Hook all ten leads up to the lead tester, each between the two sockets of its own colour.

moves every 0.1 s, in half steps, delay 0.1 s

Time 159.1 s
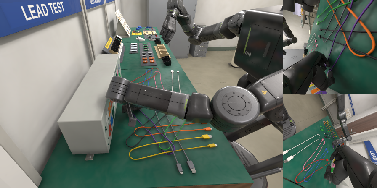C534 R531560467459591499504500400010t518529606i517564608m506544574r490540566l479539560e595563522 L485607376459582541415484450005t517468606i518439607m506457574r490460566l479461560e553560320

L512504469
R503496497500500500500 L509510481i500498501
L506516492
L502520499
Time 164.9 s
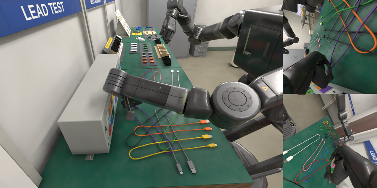C534 R531560467459591498504500400010t518529606i517564608m506544574r490540566l479539560e595563522 L484601376459582541415483449000t517459607i519446607m507455565r490458558l478459553e552557319

L514488477500474487500t502485490i502512493r499500500
L515486474500472485500t503484489i503513492m500499498r500500499l501500499
L516486470499470484500t503484489r500499498
L517486472499468484500m500499498
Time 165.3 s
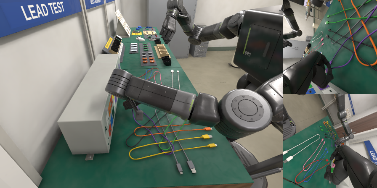C534 R531560467459591498504500400010t518529606i517564608m506544574r490540566l479539560e595563522 L486599371460586533424490435000t517458607i519447607m507455565r490458558l478459552e554558313

L517486472501468483500l500499499
L516486470502468485500m500500499r500500499
L514488469500466487500
L514490469501466489500
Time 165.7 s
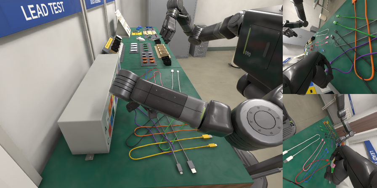C534 R531560467459591498504500400010t518529606i517564608m506544574r490540566l479539560e595563522 L489597365464590525440498420000t517458607i519447607m507455563r490457556l478458551e558559306

L512492469502464493500
L510494470501464496500
L507496469499464498500e530502455
L507496469500464500500e530498455
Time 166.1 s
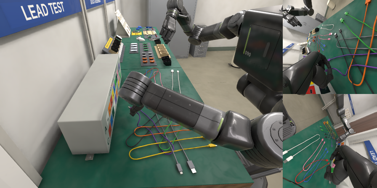C534 R531560467459591498504500400010t518529606i517564608m506544574r490540566l479539560e595563522 L491596360463591517459500409000t517458607i519447607m507455563r490457556l478458551e563561297

L507498469500464500500
L507498469501464502500
L508496470501466502500
L507496469502464499500
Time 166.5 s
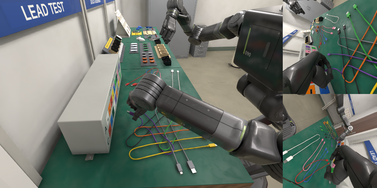C534 R531560467459591498504500400010t518529606i517564608m506544574r490540566l479539560e595563522 L492596352460591506486500401000t517458607i519447607m507455563r490457556l478458551e569561289

L505498469502464499500
L505498469500464500500
L505498469500464500500
L504500465500464500500
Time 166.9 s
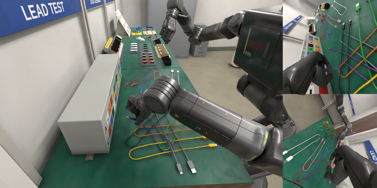C534 R531560467459591498504500400010t518529606i517564608m506544574r490540566l479539560e595563522 L492595346460591496511500401000t517458607i519447607m507455563r490457556l478458551e575561283

L502502464500464500500
L497502461500464500500
L494502460500464500500
L494504460498464501500
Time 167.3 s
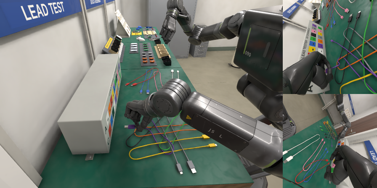C534 R531560467459591498504500400010t518529606i517564608m506544574r490540566l479539560e595563522 L492596338462592486535500406000t517458607i519447607m507455563r490457556l478458551e579560279

L494504458498464501500
L495506457501464502500
L494504458501464502500
L494504458500464500500e508496493
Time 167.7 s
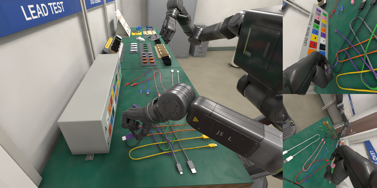C534 R531560467459591498504500400010t518529606i517564608m506544574r490540566l479539560e595563522 L491597330467591477557500418000t517458607i519447607m507455563r490457556l478458551e582560277

L494504458500464500500
L494504458500464500500
L495506457498464501500
L494506458498464501500
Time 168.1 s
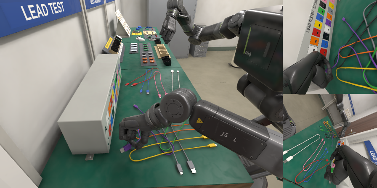C534 R531560467459591498504500400010t518529606i517564608m506544574r490540566l479539560e595563522 L489599321474592470576500435000t517458607i519447607m507455563r490457556l478458551e584560276

L495512462500468500500
L494516466500472500500
L496526474500482500500
L500530485
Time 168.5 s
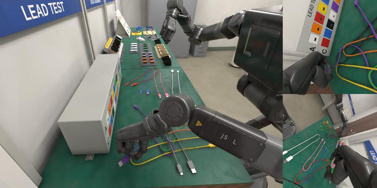C534 R531560467459591498504500400010t518529606i517564608m506544574r490540566l479539560e595563522 L488602314481591464588500452000t517458607i519447607m507455563r490457556l478458551e584562276

L502530493
L501524498
L502514501
L502506501t503482487i503514490
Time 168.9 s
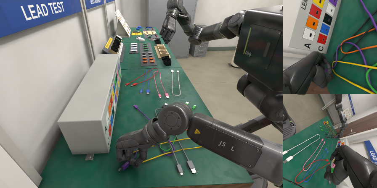C534 R531560467459591498504500400010t518529606i517564608m506544574r490540566l479539560e595563522 L488607312481591464589500454000t517458607i519447607m507455563r490457556l478458551e585564277

Lt504479484i504517488
Lt505477481i505519485
Lt505474479i505522483
Lt505477481i505519485m500500501
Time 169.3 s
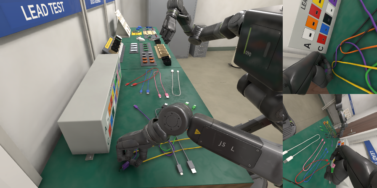C534 R531560467459591498504500400010t518529606i517564608m506544574r490540566l479539560e595563522 L488607312481591464589500454000t517458607i519447607m507455563r490457556l478458551e585564277

Lt502490491i502508494m500500502r500501502l501502502
Lt500506499i499494500m500500506r500502507l501501505
Lt500513500i498488501m500501506r500502505l501502505
Lt500514501i498487502r500501503
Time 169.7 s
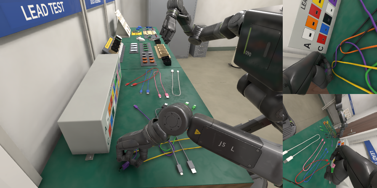C534 R531560467459591498504500400010t518529606i517564608m506544574r490540566l479539560e595563522 L488608312481591464589500454000t517460605i519445606m507455567r490459561l479459554e585564277

Lt500512501i499492501m500500502r500500502l500500502
Lt501508500i500498500m499500505r500500502l500500502
Lt501506500r500500502
Lt501503501i500501500r500500502l500500502
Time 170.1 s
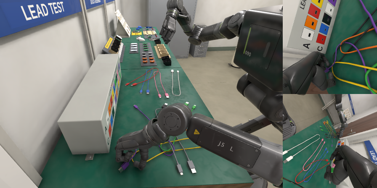C534 R531560467459591498504500400010t518529606i517564608m506544574r490540566l479539560e595563522 L488608313481591464589500454013t517473606i518434608m506456572r490459564l479460557e585564277

Lm500500501r500500502
L502490499t500500501l500501501
L502474499t500500501
L502456499t500499500
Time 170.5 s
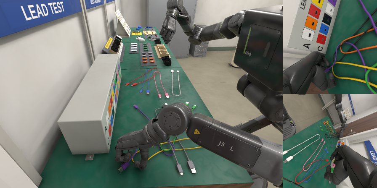C534 R531560467459591498504500400010t518529606i517564608m506544574r490540566l479539560e595563522 L488607313481591464589500454014t518474607i518435608m506456574r490459566l479461559e585564277

L502444501t500497500
L502442501
L503450503t500498500
L503466503
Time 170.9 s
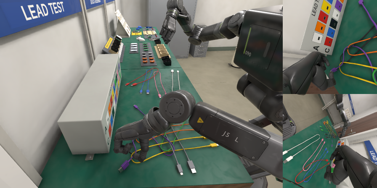C534 R531560467459591498504500400010t518529606i517564608m506544574r490540566l479539560e595563522 L488597313481591464589500453011t518472607i518435608m506456574r490459566l479461559e584561276

L504482499
hold
L502498499
hold
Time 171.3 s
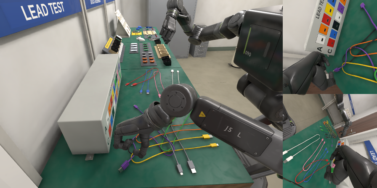C534 R531560467459591498504500400010t518529606i517564608m506544574r490540566l479539560e595563522 L489594313481591464589500454011t518471607i518435608m506456574r490459566l479461559e583559276

hold
hold
R492506475500508500500t500502501i500497500 L500492508498506507500t500501500
R481516449500516500500t500502500i501497499 L498484520498512513500t500498499i500503499
R470526423500526500500t501508497i502492496m500500498r500501498l500500498e455526468 L494478529498520521500t500499500i500501500
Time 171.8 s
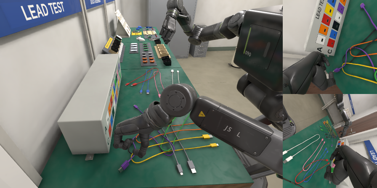C534 R530560466460591499502500400009t518529606i518564608m506544574r490540566l479539560e595564521 L488594314480591464588501452011t518471607i518435608m506456574r490459566l479461559e583560276

R464532409500530500500t500501499i500498499m500500501r500501500l501500500 L493474533497524526500e512498490
R459536398498534501500t500505498i500495498m500500499r500500499l500500499 L493472538496526528500
R457536394499534502500t499498502i499503502m500500501r500500501l500500501 L493468540494526529500
R457536394501534502500 L493470540496528528500
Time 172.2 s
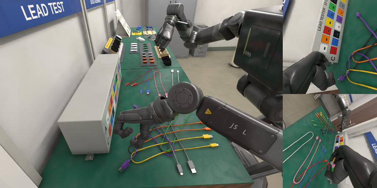C534 R523567449461592507483500401002t518534605i518559606m506543574r490541565l479539559e584569513 L486589320460585467579513440009t518470606i518436608m506456574r490459566l479461559e585560274

R458536396501534502500r500500501 L493470540496528528500
R458536396501536502500 L491472540496528528500
R458536396499536502500 L492472542496528528500
R458538396498536501500 L492470542496528528500
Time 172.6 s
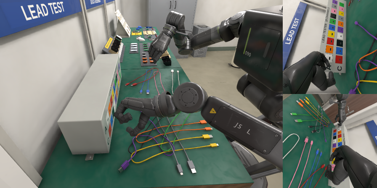C534 R514574428463591516460501408005t517532607i518561608m506543574r490540566l478539560e570574497 L483583329439574474562525426010t518470607i518436608m506456574r490459566l479461559e587561274

R459538398500536500500 L493470540496526528500
R459538398500536500500 L493472540496526528500
R458538396501534502500 L491472540496528528500
R457540398501534502500 L491472540496528528500
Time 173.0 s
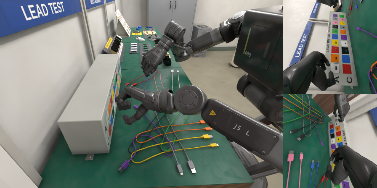C534 R506582408468592525439500421005t517532607i518561608m506543574r490540566l478539560e559578476 L481577337421560484542532415010t518470607i518436608m506456574r490459566l479461559e587562274

R457538400501534502500 L491470540496528528500
R461536407500532500500 L492470542496528528500
R466532416498530501500 L492470542496526528500
R475524437499522502500 L492470544496526528500
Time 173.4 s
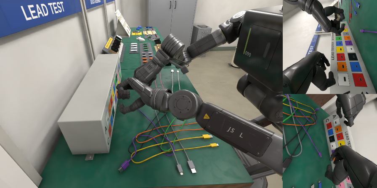C534 R497589387475591532423501437005t517532607i518561608m506543574r490540566l478539560e555578453 L478571345410543499518536408010t518470607i518436608m506456574r490459566l479461559e585559274

R483518457501516502500e495484449 L492470542496528528500
R490508480 L491470540495528531500
R496502495 L491470540496526528500
L492472542496528528500
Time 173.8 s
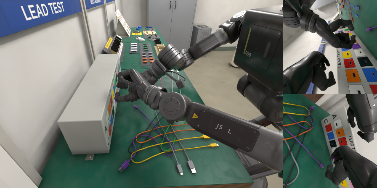C534 R493593378478591535416500446005t517532607i518561608m506543574r490540566l478539560e554575442 L476565353405527514496535406010t518470607i518436608m506456574r490459566l479461559e580552275

L492470542496528528500
L493474540495526526500
L496476535494522523500
L495480526497518518500
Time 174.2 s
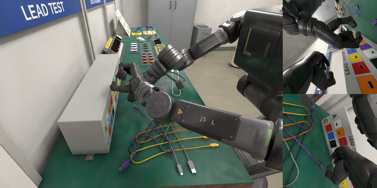C534 R493594377478591535416500446005t517532607i518561608m506543574r490540566l478539560e554575442 L474559362406507533470528409010t518470607i518436608m506456574r490459566l479461559e573547280

L498484520498512513500
L500490513
L502494506499502502500
hold
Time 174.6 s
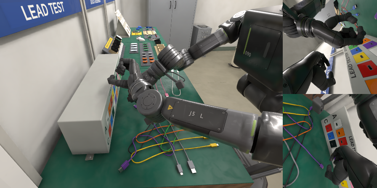C534 R493594377478591535416500446005t517532607i518561608m506543574r490540566l478539560e554575442 L473556367409499541460523411010t518470607i518436608m506456574r490459566l479461559e570545283

hold
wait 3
R501498504 L502496506
hold
R501498504
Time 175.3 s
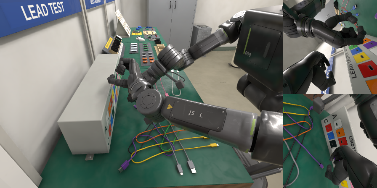C534 R493594378478591535416500446005t517532607i518561608m506543574r490540566l478539560e554575442 L473556367409499542459522412010t518470607i518436608m506456574r490459566l479461559e570545283

hold
hold
R499520504
R497542505
R497554505
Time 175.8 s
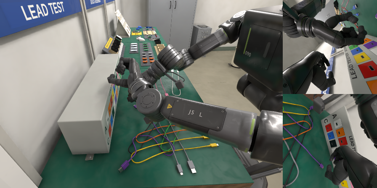C534 R493594378478591534416500446005t517532607i518561608m506543574r490540566l478539560e554576442 L473556367409499542459522412010t518470607i518436608m506456574r490459566l479461559e569545283

R499544502
R501534502
R501522504
R502518501
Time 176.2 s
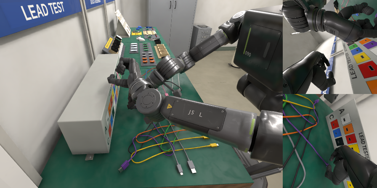C534 R492604378478591535416500446005t517532607i518561608m506543574r490540566l478539560e556580443 L473556367409499542459522412010t518470607i518436608m506456574r490459566l479461559e569545283

R502516501
R502510501
hold
hold
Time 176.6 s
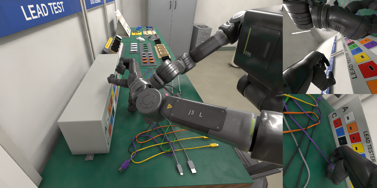C534 R492608378478591535416500446005t517532607i518561608m506543574r490540566l478539560e557581443 L473556367409499542459522412010t518470607i518436608m506456574r490459566l479461559e569545283

Rt500505500i500495500
R501498504
hold
Ri500495501
R501498502
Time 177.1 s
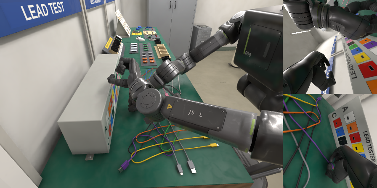C534 R492608378478591535416500446000t517537607i518557607m506543574r490540566l478539560e557581444 L473556367409499542459522412010t518470607i518436608m506456574r490459566l479461559e569545283

Rt500501500i500495500
Rt500502500i501495499
Rt500504500i501495499
Rt500505500i501495499
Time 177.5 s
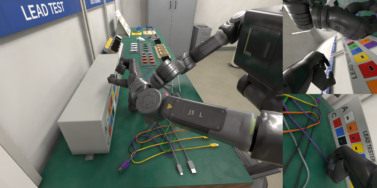C534 R492608378478591534416500446000t517538607i519553608m506543574r490540566l478539560e557581444 L473556367409499542459522412010t518470607i518436608m506456574r490459566l479461559e569545283

hold
Rt500502498i500497498
Rt501505496i501494496m500500498r500500498l501500498
Rt501509494i501491494m500500497r500500497
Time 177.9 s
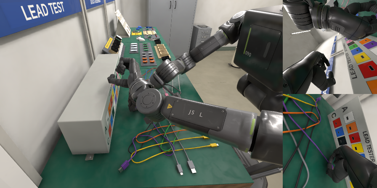C534 R492607378478591534416500446000t517539608i519552609m506543574r490540566l478539560e557581444 L473556367409499542459522412010t518470607i518436608m506456574r490459566l479461559e569545283

Ri502491495m500500497r500500497l501500497
Rt500510495m500500497r500500497
R503502503m500500497r500500497l501500497
R499500504m500500497r500500497
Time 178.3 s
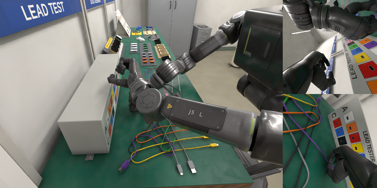C534 R492607378478591534416500446000t518539607i521551608m506543571r490540563l479539557e557581444 L473556367409499542459522412010t518470607i518436608m506456574r490459566l479461559e569545283

Rm500500497r500500497l500500498
R500500506m500500497r500500497l500500498
R500500506m500500497l500500498
Rm500500497r500501498l500501498
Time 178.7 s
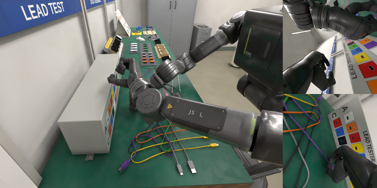C534 R492608379478591534416500446000t517539607i519551608m506544566r491540559l479539553e557581444 L473556367409499542459522412010t518470607i518436608m506456574r490459566l479461559e569545283

R499500504m500501498
Rm500501498l500501499
R499500504m500501499r499501499l500501499
R499496504
R499488504r499501499l500501499
R501478504r500502499
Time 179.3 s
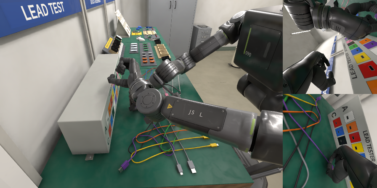C534 R492608379478591535416500446000t517539607i519551608m507545563r490542557l478541551e557581444 L473556367409499542459522412010t518470607i518436608m506456574r490459566l479461559e569545283

R502468501t501507496i501494496
R502464501t501505497i501495497r500501500
R502462501m500500501r500500501l500500501
R501468502
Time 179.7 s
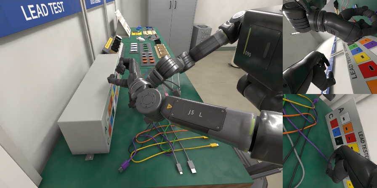C534 R492603379478591535416500446000t517539607i519552608m507545563r490543556l478542551e556579444 L473556367409499542459522412010t518470607i518436608m506456574r490459566l479461559e569545283

Rm500500502r500499501
Rl501500501
R502498501
Rr500500501
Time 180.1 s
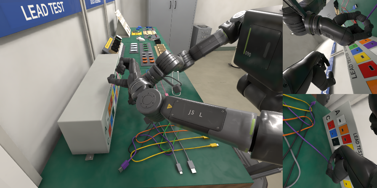C534 R492599379478591535416500446000t517539607i519551608m507545565r490542557l478541552e555578443 L473556367409499542459522412010t518470607i518436608m506456574r490459566l479461559e569545283

hold
hold
hold
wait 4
R503496510500492500500
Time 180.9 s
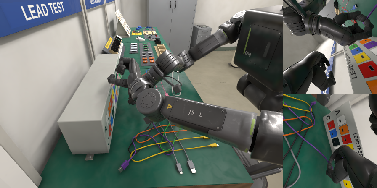C534 R492599379478591535416500446000t517539607i519551608m507545565r490542558l479541552e555578443 L473556367409499542459522412010t518470607i518436608m506456574r490459566l479461559e569545283

R506496519500482500500t501509495i502492495m500499501l500499501e498502536
R509496529501474502500t502514491i503488491e500504554
R509496535501468502500t502517489i503485489m500500499r500500499l500500499
R509496537501464502500
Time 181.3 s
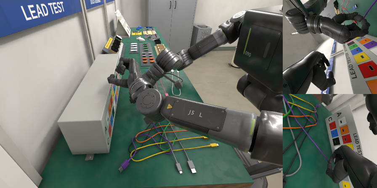C534 R492599383473591532423500436000t517539607i519551608m507544566r490542558l478541553e555578449 L473556367409499542459522412010t518470607i518436608m506456574r490459566l479461559e569545283

R509496537501464502500t503518488i504484488m500501498r500501498
R509496537501464504500t502517489i503485489l500501499
R510496539501462504500i503485489
R510496539501462502500m500500499
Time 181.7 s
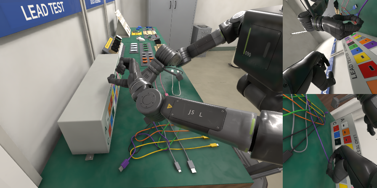C534 R493598389464590525442499418000t517539607i519551608m507545563r490543556l478542551e557579462 L473556367409499542459522412010t518470607i518436608m506456574r490459566l479461559e569545283

R510496539501462502500t503519487i504482487
R509496537501464502500r499500499
R508498539501464502500t503518488i504484488
R510498539501462502500
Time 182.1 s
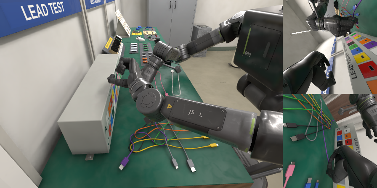C534 R495598396457589515465499406000t517539607i519551608m507545563r490543556l478542551e559578474 L473556367409499542459522412010t518470607i518436608m506456574r490459566l479461559e569545283

R509496537501462502500t503520487i504483487
R506496534501464502500t503519487
R501496525501466502500
R490500501501470502500t503516489i504485489
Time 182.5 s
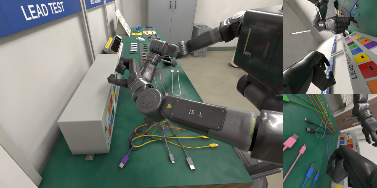C534 R496598403453588504490499401000t517540607i519551608m507545563r489543556l478542551e562576484 L473556367409499542459522412010t518470607i518436608m506456574r490459566l479461559e569545283

R480502475501476502500
R472506454
R469504445500494500500
R467504441
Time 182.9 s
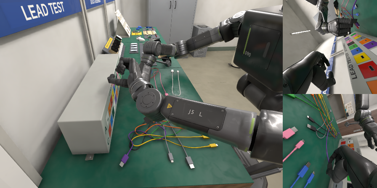C534 R491599397452588498504500400000t517539607i519551608m507545563r489543556l478542551e559574481 L473556367409499542459522411010t518470607i518436608m506456574r490459566l479461559e569545283

R470504442
R475504451t503518488i504484488
R480502462t504521485i505481485
R490500480t503517488i504484488
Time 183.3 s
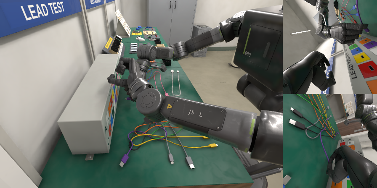C534 R486600387453588498504500400000t517540607i519551608m507545563r489543556l478542551e554572469 L473556367409499542459522412010t518470607i518436608m506456574r490459566l479461559e569545283

Rt503516489i504485489
hold
hold
R496498501500496506500
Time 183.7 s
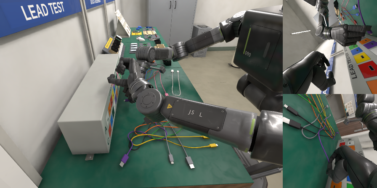C534 R484600384453588498504500400000t517539607i519551608m507545563r489543556l478542551e553572466 L473556367409499542459522412010t518470607i518436608m506456574r490459566l479461559e570545283

R490496501499490511500
R485498500498486513500
R485498500498486513500
R487498500498486513500
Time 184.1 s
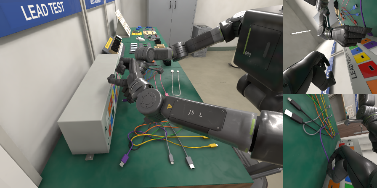C534 R482600384447585494511499401000t517539607i519551608m507545563r489543556l478542551e553572467 L473556367409499542459522412010t518470607i518436608m506456574r490459566l479461559e570545283

R487496500498486513500
R485496500498486513500
R485496500498486513500
R488498502497488511500
